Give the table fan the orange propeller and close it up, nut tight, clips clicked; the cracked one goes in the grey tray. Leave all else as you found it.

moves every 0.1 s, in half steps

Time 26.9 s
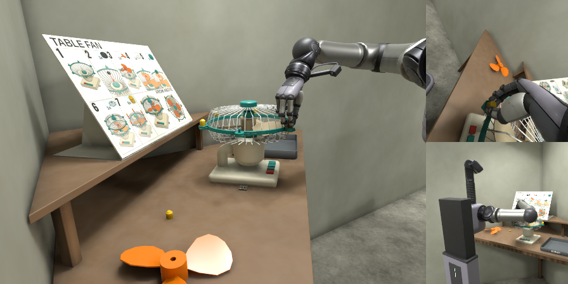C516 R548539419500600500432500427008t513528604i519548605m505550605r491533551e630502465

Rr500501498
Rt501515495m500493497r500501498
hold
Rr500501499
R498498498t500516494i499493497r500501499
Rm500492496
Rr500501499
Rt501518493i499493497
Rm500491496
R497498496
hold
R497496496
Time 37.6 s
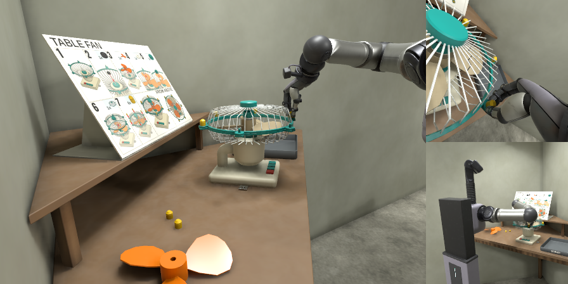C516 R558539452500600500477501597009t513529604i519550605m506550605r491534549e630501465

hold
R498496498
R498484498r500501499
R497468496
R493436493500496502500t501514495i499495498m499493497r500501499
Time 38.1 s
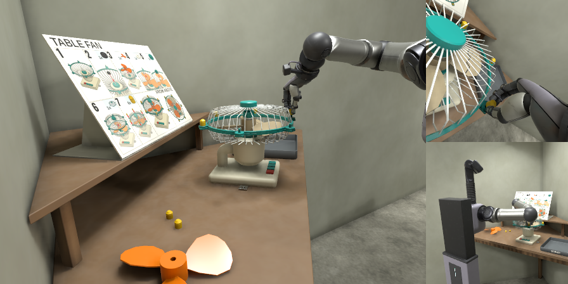C516 R558536452500600500477500597008t513530604i520550605m506550605r491536548e630500465

R488412486500492500500t501511496m499494497
R466402465500488500500
R443406442500486500500t501511496
R419428419500486500500
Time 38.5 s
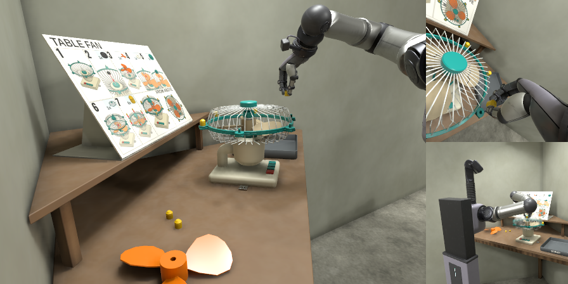C516 R552520446500600500471500596008t513530604i519551605m505550605r491536547e625487464

R407450405500486500500t501513495m500493497e400378455
R399476398500484500500t501515495i499493498m500492497e389400446
R397494396500484500500t501516494i499492497m500491496e382424441
R397510396500484500500
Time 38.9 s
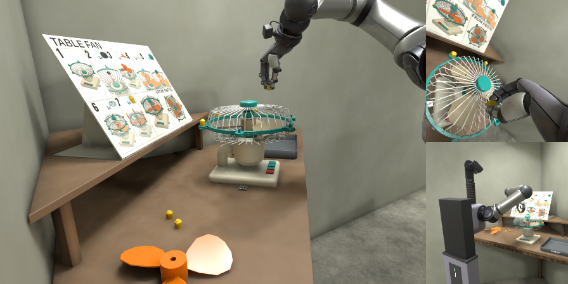C516 R535516430501600500463500593007t513530604i520550605m505550605r491536547e607468455

R399522396498484500500
R399534398498484500500
R402544402498484502500e388494432
R405556405500482502500e393510433
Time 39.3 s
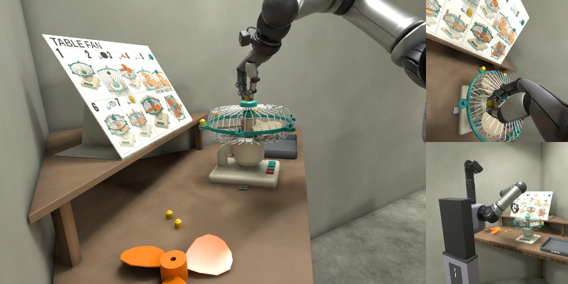C516 R518522413501600500454500589007t513530604i520550605m505550605r491536547e587462442

R410566411500482502500e397522433
R414578416500484502500e403532432
R421590421498484502500e411542435
R433606431498484502500e421554443
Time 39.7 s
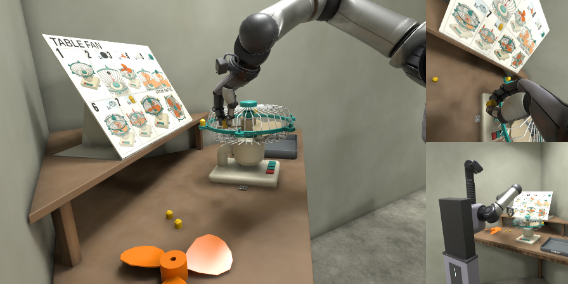C516 R504535398501600500446501584007t513530604i520550605m505550605r491536547e570466431

R445618444500484502500e430562452
R462630463500484502500e440568465
R474638478500484502500e452568475
R489642492500484502500e461572486
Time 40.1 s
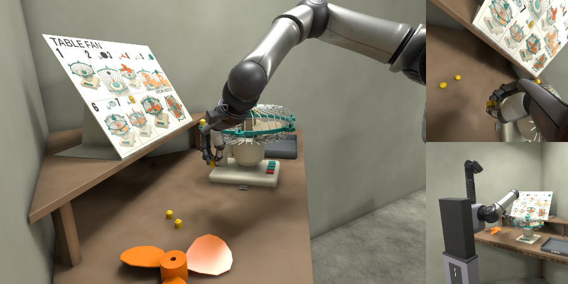C516 R497557392500600500438500579007t513530604i520550605m505550605r491536547e559477423

R497642496500484500500e466576489
R502626500500486500500e475568494
R502606500500488500500e481560495
R502578500
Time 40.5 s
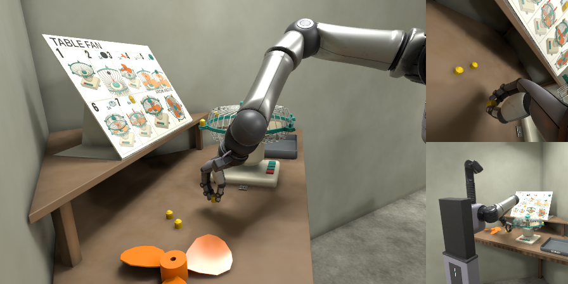C516 R497578392501600500432501574007t513530604i520550605m505550605r491536547e554489421

R502554500
R502528500
hold
R500502500
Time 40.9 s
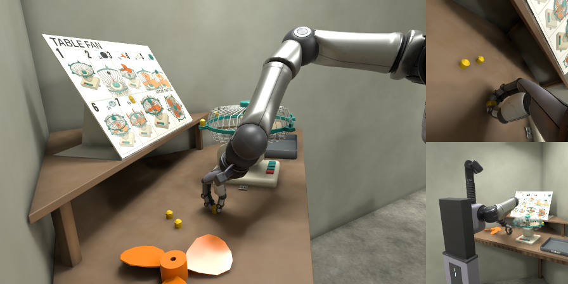C516 R497583392501600500432500573007t513530604i520550605m505550605r491536547e553493420

hold
hold
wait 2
R502500500
hold
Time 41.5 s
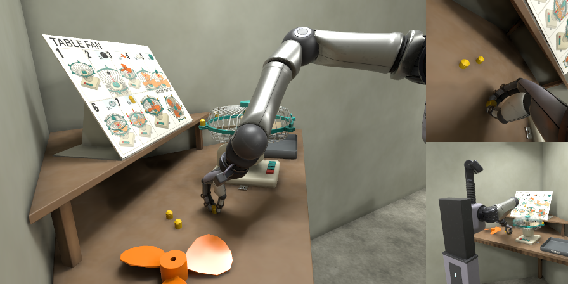C516 R497583392501600500432500573007t513530604i520550605m505550605r491536547e553493420

hold
hold
Rt501508497i499497499m500495498
Rt500501500i500499500m500499500
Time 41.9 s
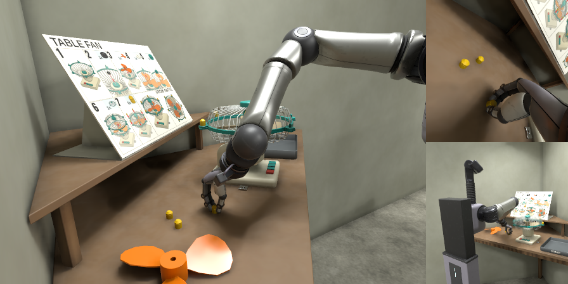C516 R497583392501600500432500573008t513530604i520550605m505550605r491536547e553493420

Rt500499500i500501500m500502500
Rt500498500i500503500m500503500
Rt500497500i500504500m500504500
Rt500494500i500507500m500507500r500499502
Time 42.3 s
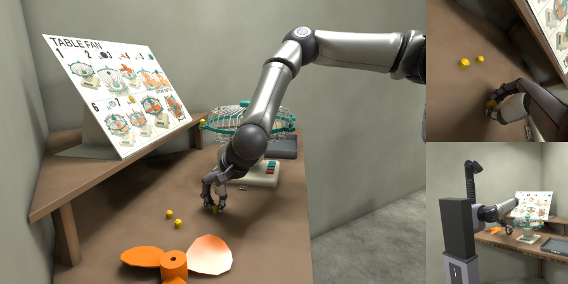C516 R497583392501600500432500573015t512526604i520554605m505554605r491536547e553493420

Rt500494500r500498505
Ri500503500m500503500r500498506
Rr500499505
Rr500500503
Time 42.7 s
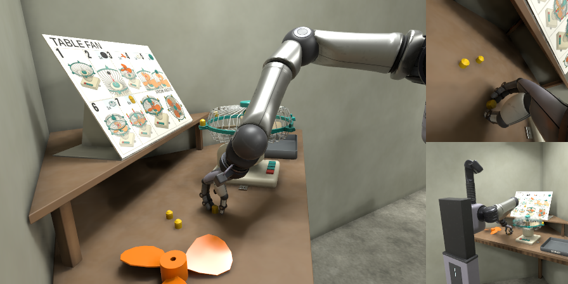C516 R497583392501600500432500573024t512521604i520558605m505558605r491534554e553493420

Rr500500502
hold
R502480500i500500501
R502450500500498502500
R500412500500494502500
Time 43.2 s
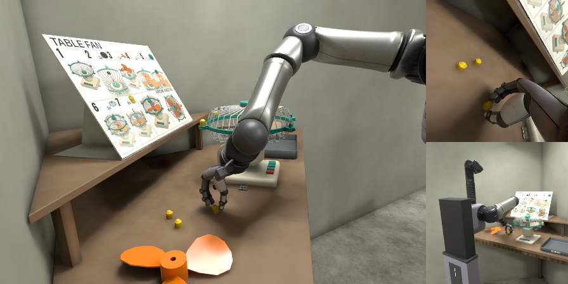C516 R497579392500600500431500573025t512521604i520558606m505558605r491534555e553491421

R502384498500490500500e532428525
R502366500500486500500e541422530
R505358503500486500500e548424533
R508358515500486500500e555430540
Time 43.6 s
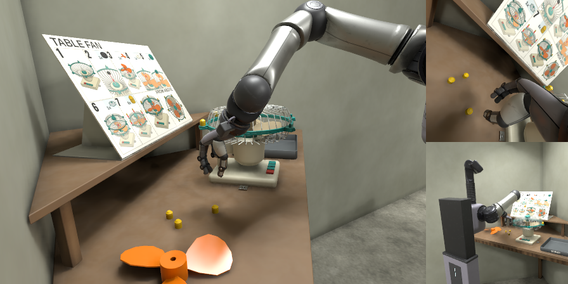C516 R497557393500600500426500567024t512521604i520558606m505558605r491534555e559479425

R515362530500486498500
R524372551500484498500
R533384570500484500500
R540398587500484500500e599470578
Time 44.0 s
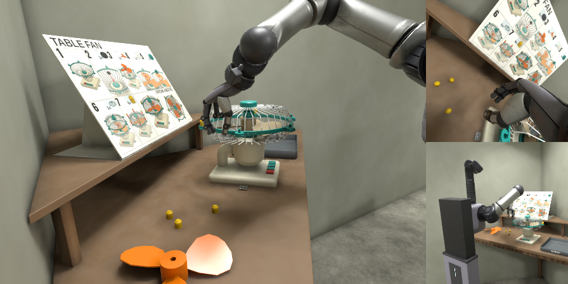C516 R500538400500600500421500561024t512521604i520558606m505558605r491534555e572468435

R545410598500486500500e603488581
R549422608500486498500e607504581
R552432614500486498500e609516576
R554444617502486500500e610528570
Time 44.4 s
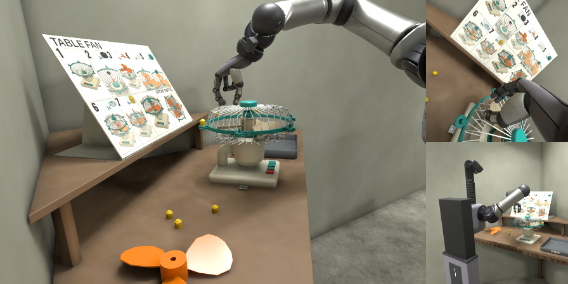C516 R509522420500600499415501553024t512521604i520558606m505558605r491534555e590468449

R555454621502486500500e609540564
R555464623502486500500e604552557
R555472625500484498500
R558482627500484498500
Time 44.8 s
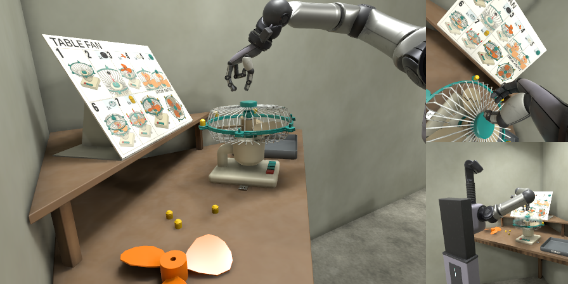C516 R519516442500600499411500546024t512521604i520558606m505558605r491534555e608475459

R558490629500484500500
R558504629502486500500
R555518625502486500500
R553540619502486500500
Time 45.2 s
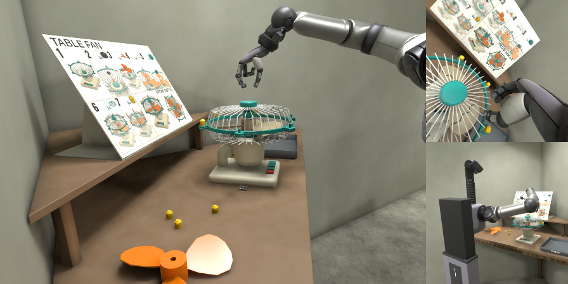C516 R528517464500600499407500538024t512521604i520558606m505558605r491534555e622488464

R547562606502486500500
R537584583502486500500
R524594551502488498500
R512588523
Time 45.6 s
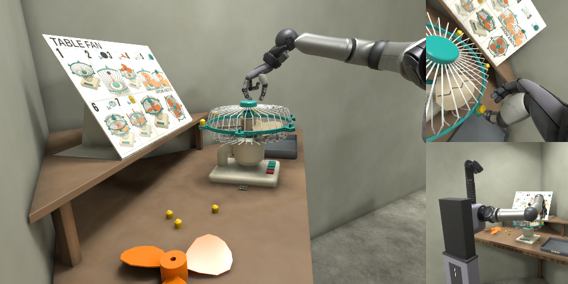C516 R534531477500600500405500530024t512521604i520558606m505558605r491534555e629500465

R503570506500496500500
R502546498
R500522498
hold
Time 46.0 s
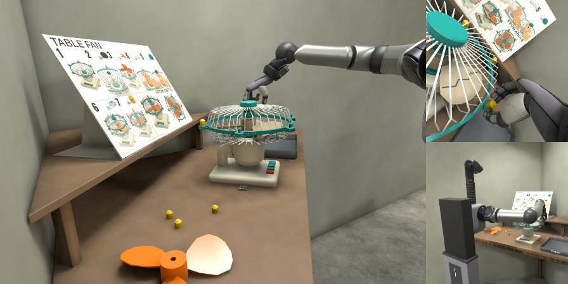C516 R535539478500600500404500529024t512521604i520558606m505558605r491534555e631503465

R500502498
hold
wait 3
Rt500507501i500494500m500495500
R498496498t500509501
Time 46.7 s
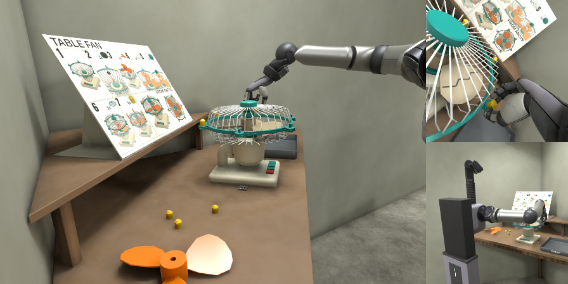C516 R535539478500600500404500529019t512524605i520555606m505556605r491534555e631503465

Rt500504500i500493499m500495500
Rt500505500i500494500m500495500
Rt500502499i500497500m500497500
Rt501508498i499498499m500498499
Rt502515495i499495497m500496497r500500498
Rt502521492i498491496m499492496
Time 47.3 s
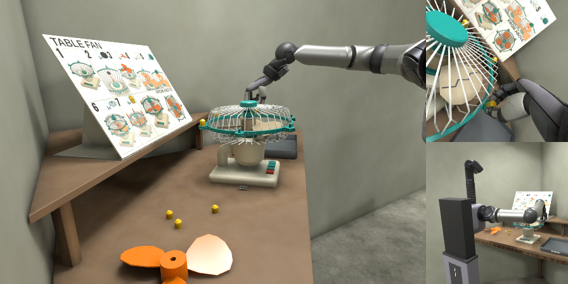C516 R534539478500600499404500530010t513529605i520550605m505551605r491534555e631503465

Rr500500498
Rr500500498
Rr500500498
Rr500500498
Rr500500498
hold
Rt501519492r500501498
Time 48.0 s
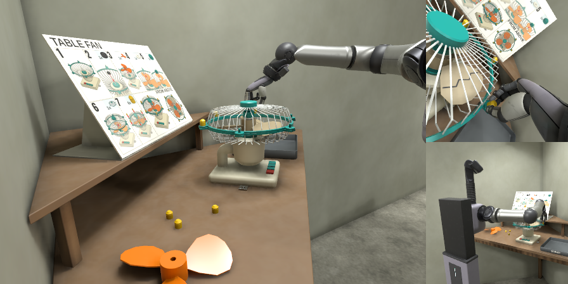C516 R534539477500600499404500529007t513530604i519549605m505551605r491534550e631503465

hold
R500496500
R500484500r500501498
R498468500
R495438497t500518493m500491496
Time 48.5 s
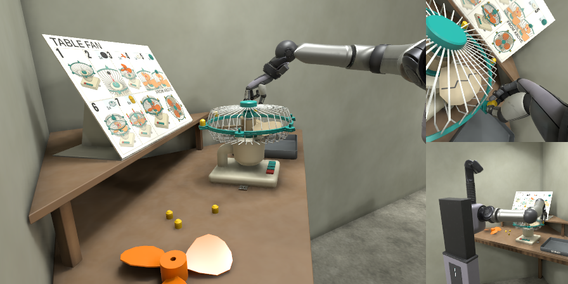C516 R534536478500600499404500529007t513531604i520549605m504551605r491536547e631503465

R492416487502502500500
R478408461500504500500t499514495i499493498m500492497
R461412433500506500500t499511496i499495498m501493497
R445426407500508500500
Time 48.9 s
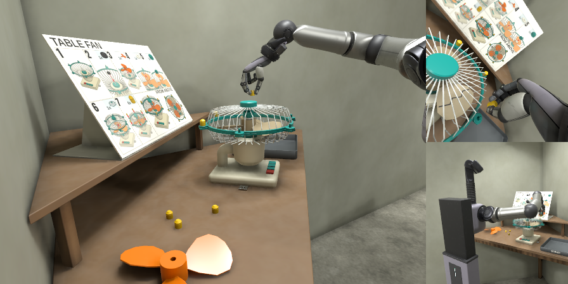C516 R530522471500600500405500532007t511530604i520548605m505552605r491536547e627495465

R437446392m500493497e438424489
R432466385500506500500t501513495e429428485
R432482383500506500500t502515494i499495498m499491496e424432479
R429494381500508500500t503517493i499494498m500490495e417434472
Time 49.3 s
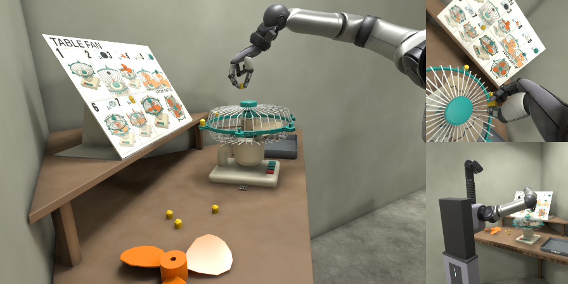C516 R519516452501600500407501536007t511531604i519548604m505552605r491536547e615482462

R429504381500508500500t503517493i499493498
R429510379500506500500
R431518381500506500500
R432524383498506502500
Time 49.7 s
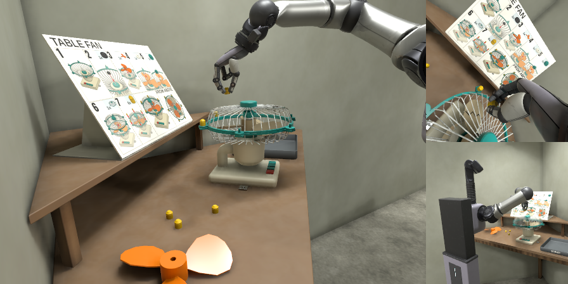C516 R507518432501600500408501540007t512531604i520548605m506552605r491536547e600472455

R434532385498506502500e402472440
R434540387500506502500e401484436
R436546386500506500500e400494430
R437556390500506500500e402502426
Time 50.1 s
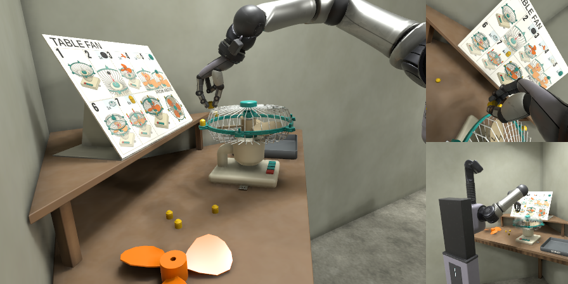C516 R496525413501600500410501543007t512531604i520548605m506552605r491536547e583468444

R439564394500506502500e405512423
R443576402500506502500e411524422
R448586409500508502500e416536424
R456598422e425548431
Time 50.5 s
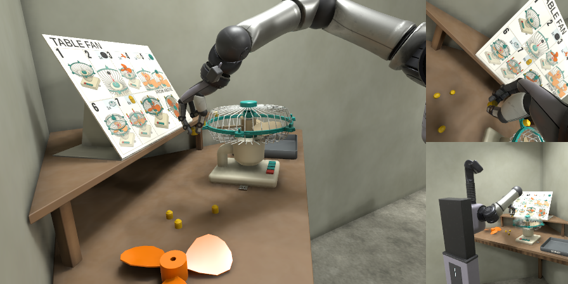C516 R486538397501600500412501547007t512531604i520548605m506552605r491536547e567471431

R464610435500506500500e434556437
R477620455500506502500e444562450
R486628474500508502500e454566461
R496632486498508502500t503516494m499489495e462572473
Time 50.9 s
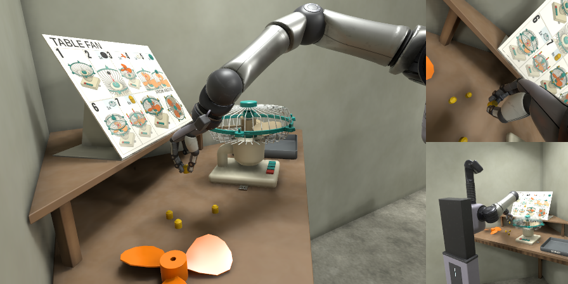C516 R482559390501600500414500550007t512531604i520548605m506552605r491536547e557481422

R499632494
R502616498500504500500
R502594500500504500500t501514495i499495498m499490496
R502568500t501516494i499494497m499490495
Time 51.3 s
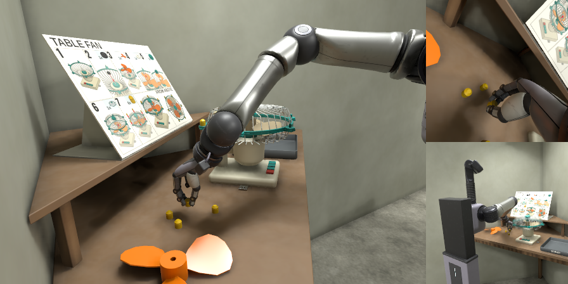C516 R482578389501600500415501553007t512531604i520548605m505552605r491536547e552492418

R502548498t501511496i499496498m500492496
R502526498i499496499
hold
Rm500493497
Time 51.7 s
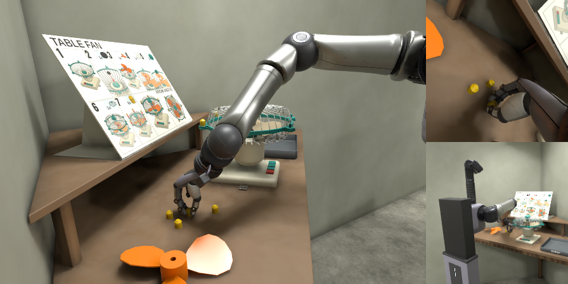C516 R482583389501600499415501553007t513530604i520548605m505551604r491536547e551496416

hold
hold
Rt500506498i499498499m500496498
Rt500499500i500499500m500499500
Rt500499500i500502500m500501500
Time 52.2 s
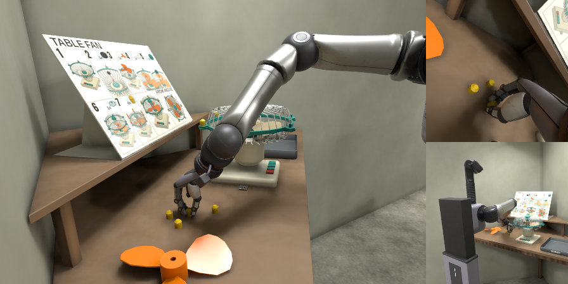C516 R482583389501600500415501553009t512529604i520549605m505552605r491536547e551496416

Rt500498500i500503500m500503500
Rt500497500i500504500m500504500
Rt500493500i500507500m500507500r500499502
Ri500506500m500505500r500499504
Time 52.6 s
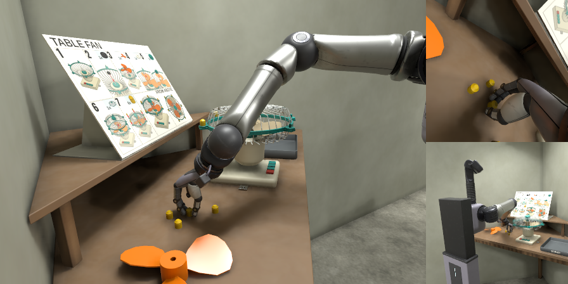C516 R482583389501600500415501553017t512525604i520553605m505557605r491536547e551496416

Rm500501500r500498505
Rr500499505
Rr500499504
Rr500500503
